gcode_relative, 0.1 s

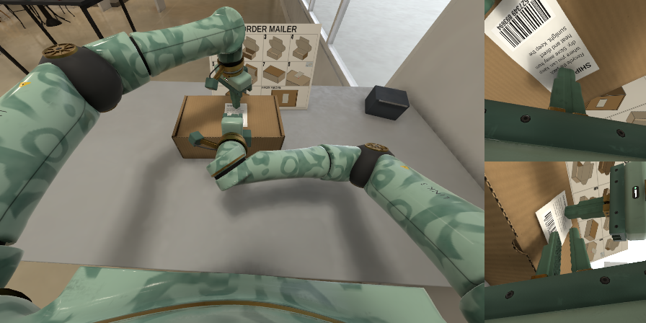R 535 45 145, 96 5 -29, 29 0 96, 13. L 641 49 127, 13 -6 -99, 71 70 5, 0. Base. Head 3 56. Camera 174 4 474, 56 3 -83, 5 -100 0

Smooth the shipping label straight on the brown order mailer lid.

T1 G91 G1 X-2.8 Y0.0 Z0.7
T2 G91 G1 X0.0 Y0.0 Z0.0 A0.0 B0.0 C0.0 S3.0
